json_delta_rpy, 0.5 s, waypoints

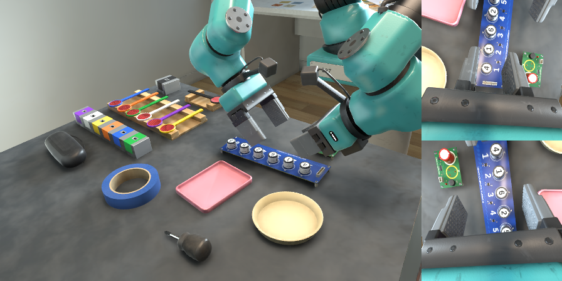R 686 -19 77, -3 64 -77, 100 6 1, 79. L 692 72 80, 4 -77 -64, -100 -5 0, 34. Camera 1181 339 433, -58 -62 -52, -68 73 -11

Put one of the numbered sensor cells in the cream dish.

{"right": {"position": {"x": 2.8, "y": 0.2, "z": -51.8}, "grip": 0.80}, "left": {"position": {"x": 2.5, "y": -4.0, "z": -40.4}, "rotation": {"roll": 0.0, "pitch": -0.1, "yaw": 0.0}}}
